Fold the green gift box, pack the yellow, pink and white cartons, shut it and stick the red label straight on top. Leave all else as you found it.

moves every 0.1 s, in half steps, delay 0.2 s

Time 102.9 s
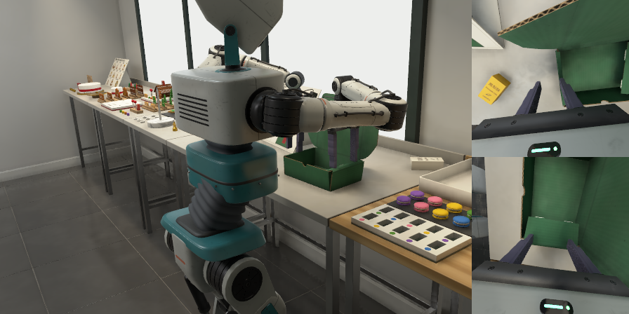C518 R580625612500600500582500557089e593565539 L545625663497600504556505418049e478536681

R495554515492500494500
R500568511494500495500
R508580497
R513590491498500499500
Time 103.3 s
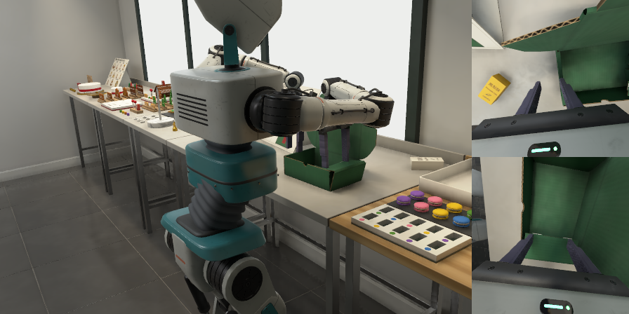C518 R575628619504600495582500557089e587566549 L545625663498600504556504418049e479536681

R506508505499500502500 L506506505499500502500
hold
hold
hold
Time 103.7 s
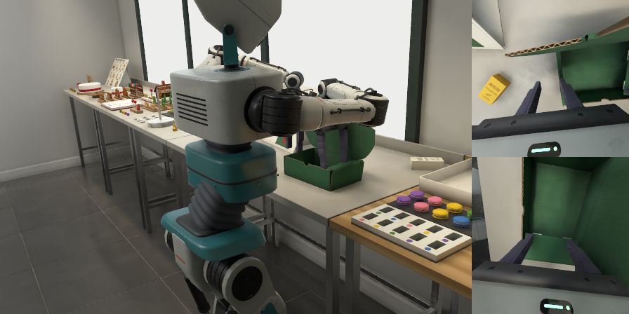C518 R575628619505599491582501557089e586566552 L545625663498600503556504417050e478536681

hold
L500508500
L500510500
L500516500
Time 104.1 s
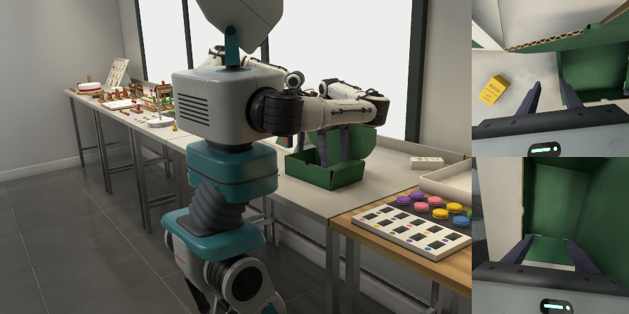C518 R576628620505600493582500557089e586566551 L546625664498600503557504418050e478536681

R503504497 L500520500
R506494492503500503500 L500522500
R505484489508500506500
R505478489508500506500
R501476492508500506500
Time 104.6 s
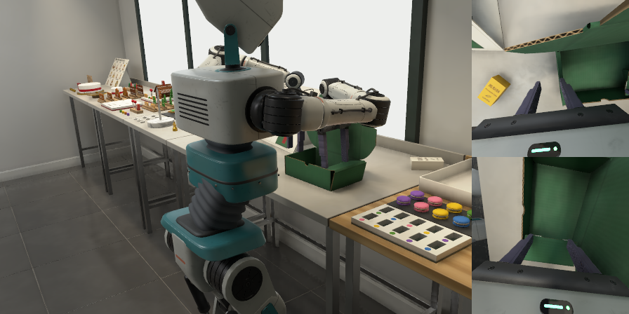C518 R576628619504600494582500557089e587566550 L546625664498600503556503418050e478536681

R499472497507500508500
R497476501507500508500
R499488502
hold
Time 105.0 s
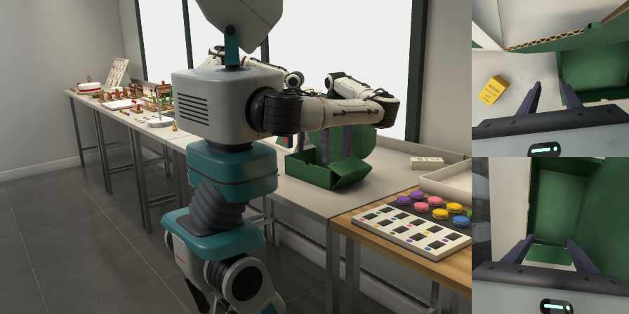C518 R576622617499600501582500557089e590565544 L546626664498600503556503417049e478536681

R502502501500500500500
hold
hold
hold
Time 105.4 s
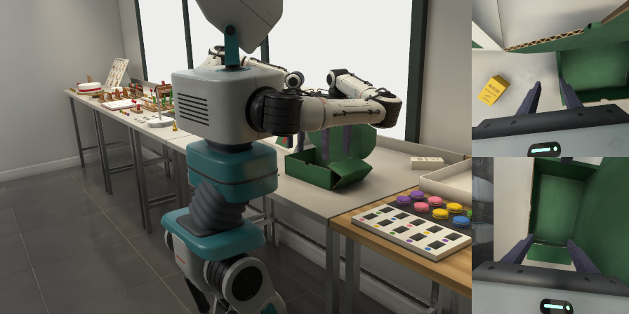C518 R576620617498600503582500557089e591565543 L546626664498600503556503417049e478536681

hold
R503506503
hold
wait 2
R500494491505520509461
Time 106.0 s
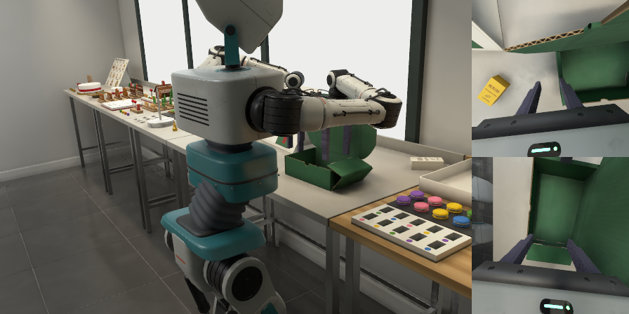C518 R576620617498600503582500557089e591565543 L546626664498600503556503417049e478536681

R496486480510538516500
R496482474513544519500
R497484477511544518500e519512438
R501486478511544520500e516510439
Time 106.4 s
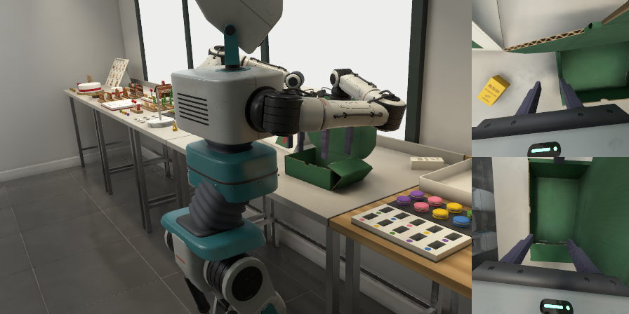C518 R575618615493599508589503545087e593566538 L546626664498600503556503417049e478536681

R504488477510542522500
R508492477509542524500
R514496478507542527500
R521500479508538530500
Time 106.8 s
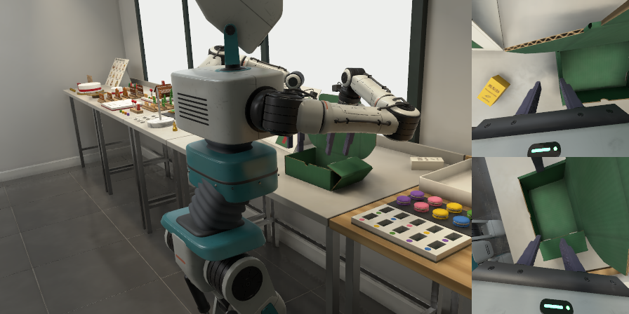C518 R575615610483596521598514514050e597569524 L546626664498600503556503417049e478536681

R524504480508536530500
R526506481506536531500
R528506482505536533500
R530506483507538534500
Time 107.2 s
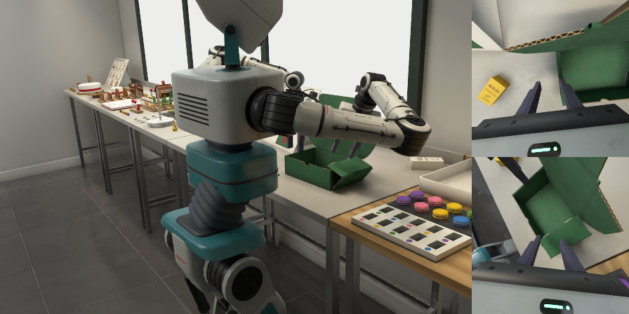C518 R579614605472590534593535486050e597575510 L546626664498600503556503417049e478536681

R530508483508538532500
R530510483508536532500
R529516485507534534500
R526530492506532536500
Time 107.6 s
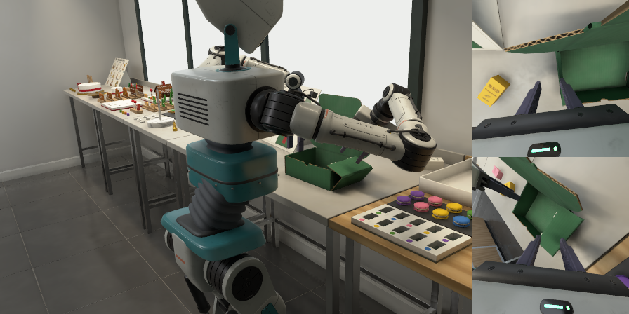C518 R585615601462579548574557464050e594580497 L546626664498600503556503417049e478536681

R518544499506530536500
R503558519504524530500
R488562536502516521500
R482536536500508509500e496516518
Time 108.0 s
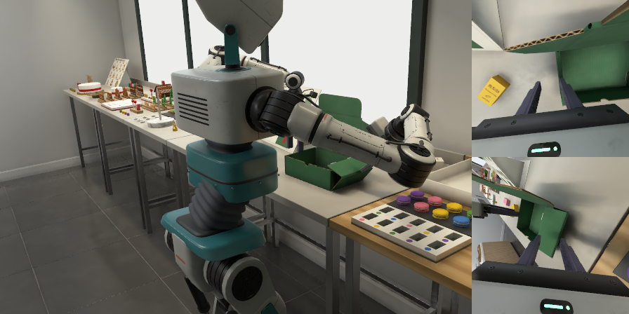C518 R589621598456565562545575452050e590586488 L546626664498600503556503417049e478536681

R484504526497502501500
R488490521490500493500
R489492519483500488500
R488492521480500486500
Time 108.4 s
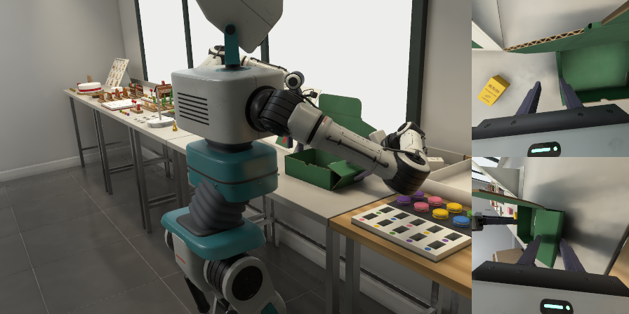C518 R586628605455561566534579450050e589590491 L546626664498600503556503417049e478536681

R486494522476500485500
R486498522473500481500
R486500522471500481500
R487502523473500481500
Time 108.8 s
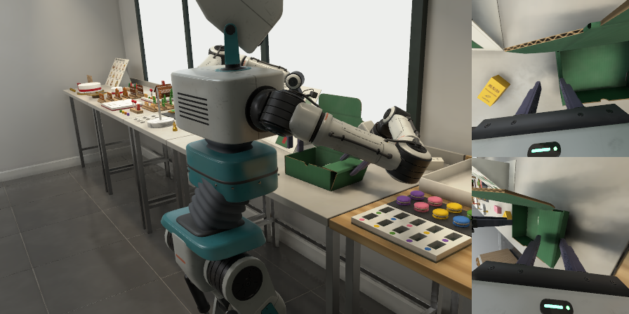C518 R583627609462574555542567438051e593586499 L546626664498600503556503417049e478536681

R491506520473500481500
R493516515473500481500
R496524509474500484500
R498530504474500484500
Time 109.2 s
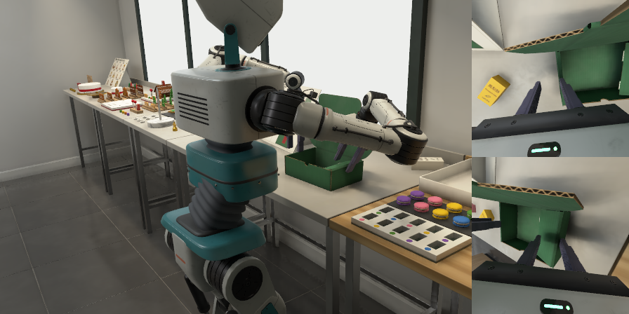C518 R580627613475589538550546426051e595579514 L546626664498600503556503417049e478536681

R500534504475500482500
R500532504475500482500
R501528503476500485497
R499518502486500492500
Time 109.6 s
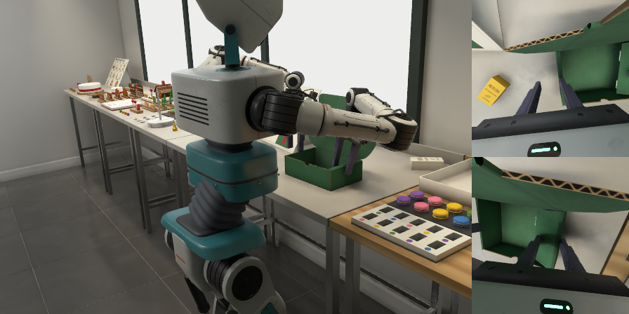C518 R580632614488597519555523419051e594575527 L546626664498600503556503417049e478536681

R499510502496500498496
R501506503500500500509
R501504503
hold
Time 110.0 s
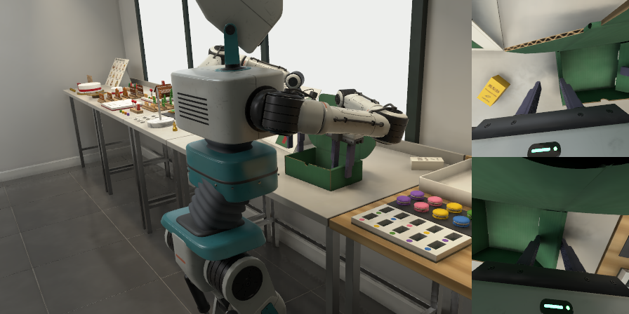C518 R580635614495600507556509418051e592574535 L546626664498600503556503417049e478536681

hold
hold
R507510494496498498500 L499526502
R513518486492498494500e501494503 L499530502
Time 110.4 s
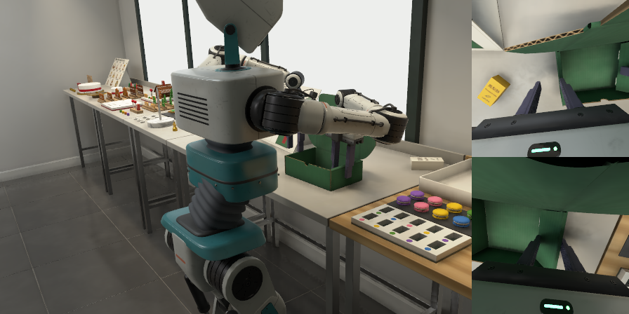C518 R580636614496600507556508417050e592574535 L546626664498600503556503417049e478536681

R515520482490500493500
R515518482490500493500 L499530502
R517514481490500493500
R516508483491500496500
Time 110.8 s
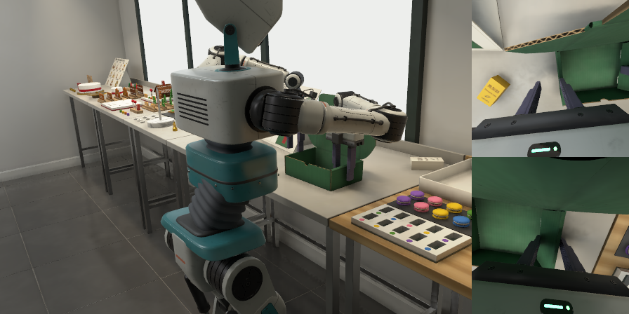C518 R581638612499600502557502418050e592573536 L546626664499600502556503417049e478536681

R510504492495500498500
hold
R502502501
hold
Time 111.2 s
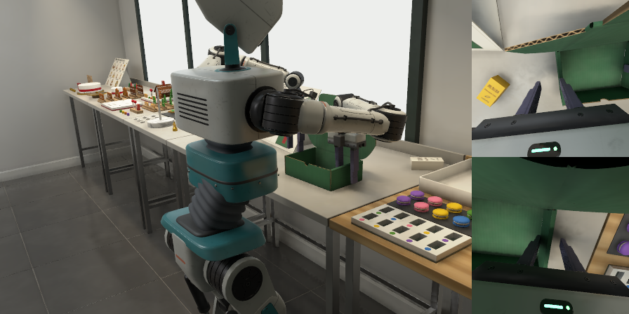C518 R584640608503600497556495418050e592573536 L546626664499600502556503417049e478536681

R504504500
R508504493498500499500
R514504484496500498500
R518506480
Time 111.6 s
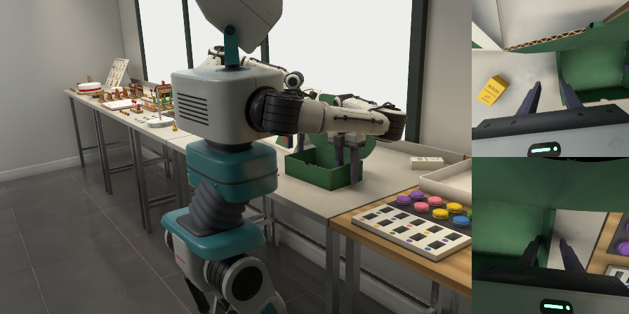C518 R584640608503600496556495418050e592573536 L546626664499600502556503417049e478536681

R520508476
R518508480
hold
hold
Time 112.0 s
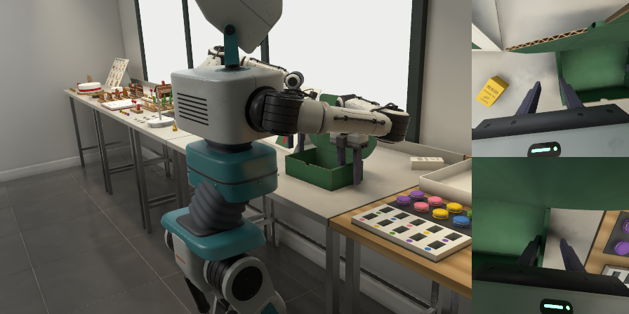C518 R586640605503600497557495418052e593573533 L547626663500600502556502417050e478536681

R513514486
R517520481
R517526481
R517532481493502497507
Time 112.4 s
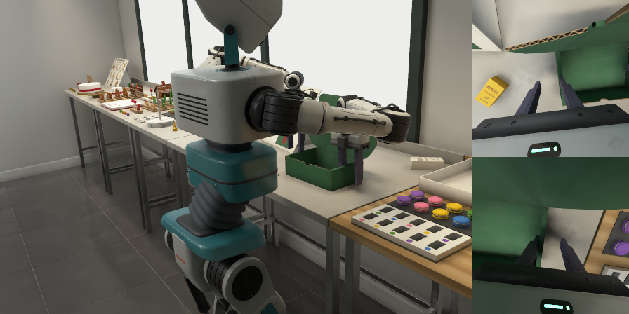C518 R586640605503600498557496418053e594573532 L547626663500600502556502417050e478536681

R518536480
R517534481
R512524488
R506514496
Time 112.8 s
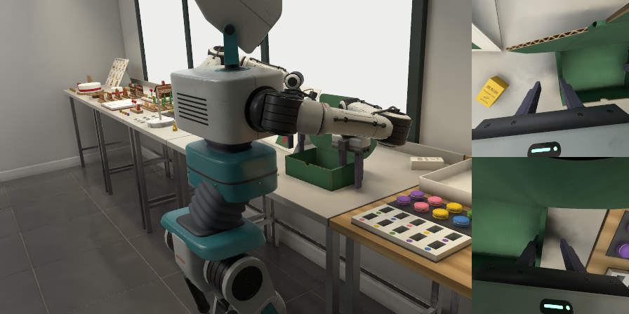C518 R586643605502600499556498418053e594575531 L547626663500600502556501417050e478536681

R499498506493500497500
R494486513496500500500
R493486515
hold
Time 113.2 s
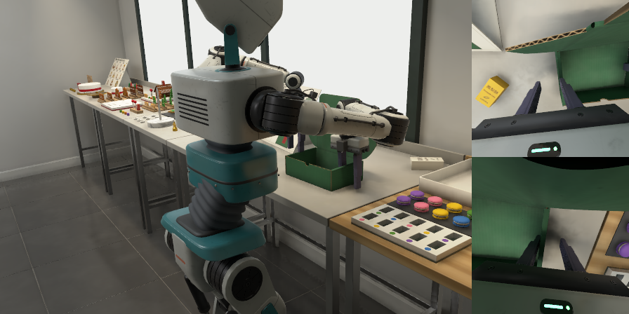C518 R586643605503600496556494418050e593575533 L547626663499600502556502417050e478537681

hold
hold
R500462504e505472502
R499424506
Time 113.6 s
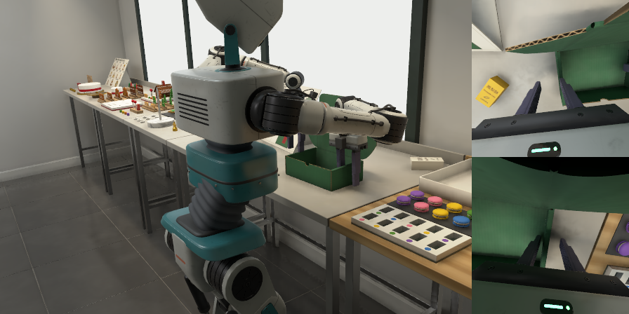C518 R585641607503600496556495418050e592574535 L547626663499600502556502417050e478536681

R500410504
R503422499500500500500
R512454488
R519492478
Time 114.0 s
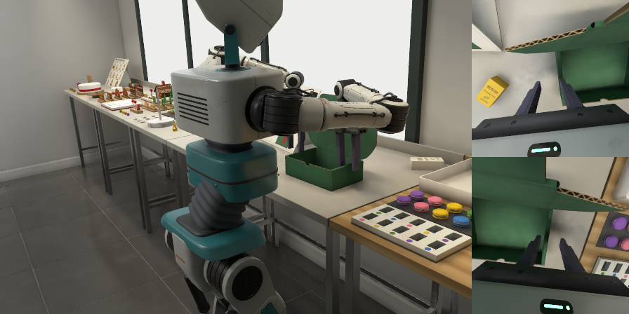C518 R584625607503600496557495418050e594567536 L547626663499600502556502417050e478536681

R517520481497500501500
R510532493496500498500
R504534500
R501530503
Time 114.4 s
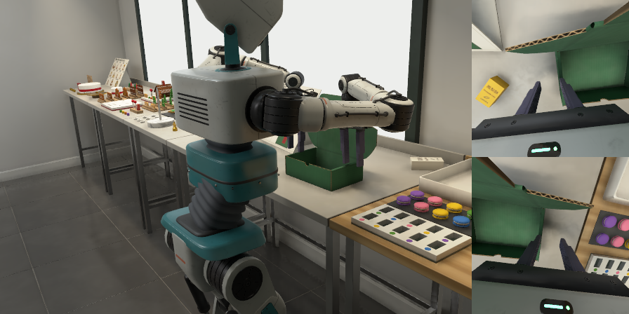C518 R587624603504600496556494418050e595565533 L547626663499600502556502417050e478536681

R502530501
hold
hold
R503498499 L486492516503510503525
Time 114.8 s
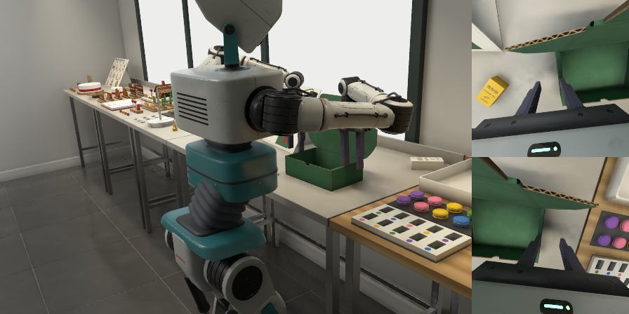C518 R587625603504600497556495418049e595566532 L547626663500600502556502417050e478536681

R504468495496502498500 L473460532501522503500
R512452479502508496500 L453458556500534500500
R517452457508514497500 L433480575500544500500e418504516
R526460448512518499500e518482427 L426506587499550502500e417514513
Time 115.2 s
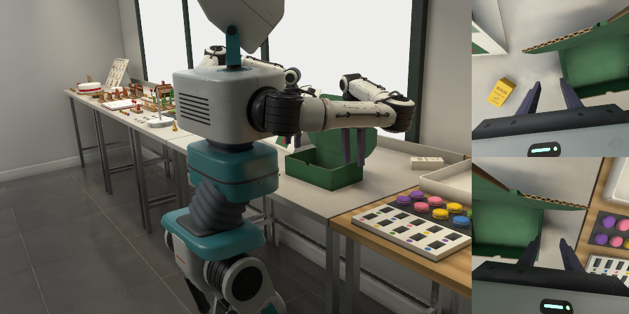C518 R588621603504600496556494417050e595565532 L543621668499600502546502411050e474536682

R528464447512518499500 L425516589499554502500e419524509
R525466445510518498500 L423518588501554503500e423526505
R526466444510518498500 L424518586502552501500e429526501
R527466444512518499500 L430520582500552500500
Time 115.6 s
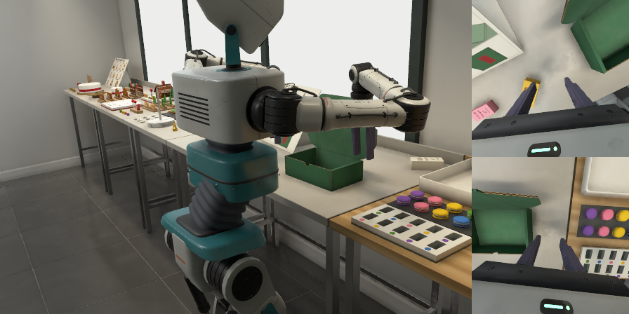C518 R593612591505600504544501410050e599561518 L526622687500600501510501400075e455539685

R523470449511516500500 L436522574500550500500
R514482469 L462514544500530500500
R505494489500502500500 L489504515500510500500
hold
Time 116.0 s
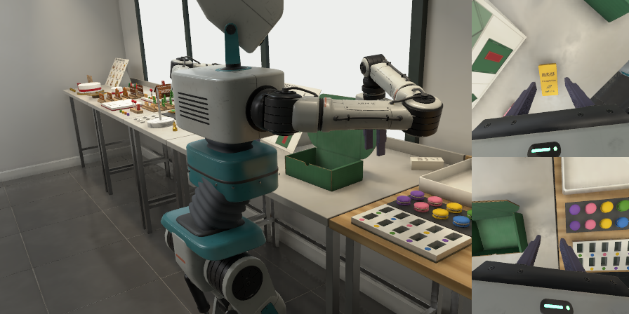C518 R598605580507599512533509406050e599559501 L512626704500600500474500404075e441545685

hold
R499502502500500500500
L500502500
L498500499
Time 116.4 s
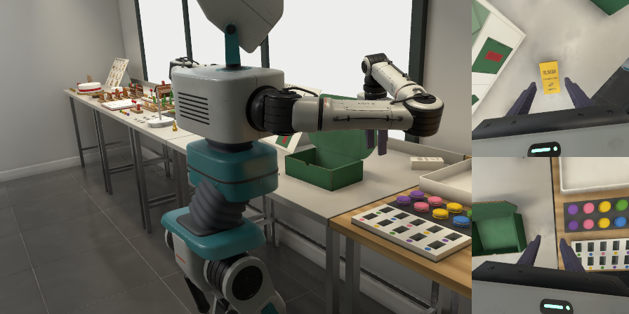C518 R599605579507599511533508406050e599559500 L511626704500600500472500404075e439546685

hold
hold
hold
L500524500499502502496
L500546500499504502500
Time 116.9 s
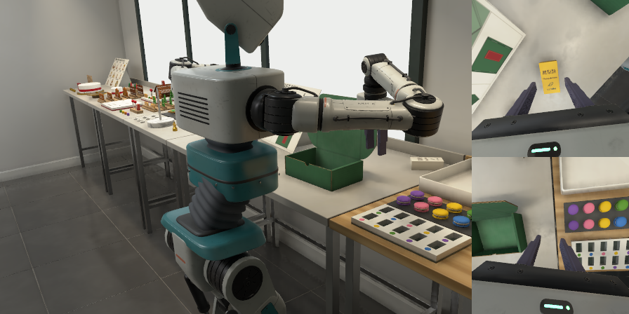C518 R599605579507599511533508406050e599559500 L511625704500600501472501404075e439546685

L502554501
L502552501
L500548500
L498542499
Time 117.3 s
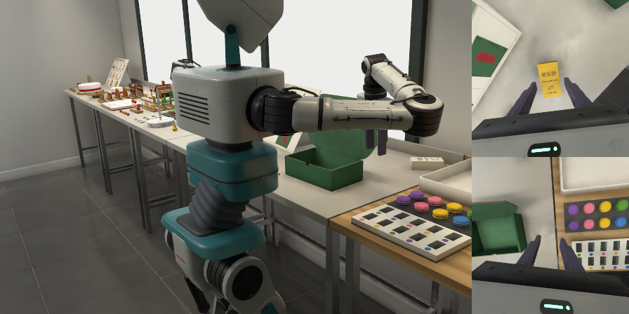C518 R599605579507599511533508406050e599559500 L511633704499600500470500405071e441547685

L500524500
hold
L500500500
hold
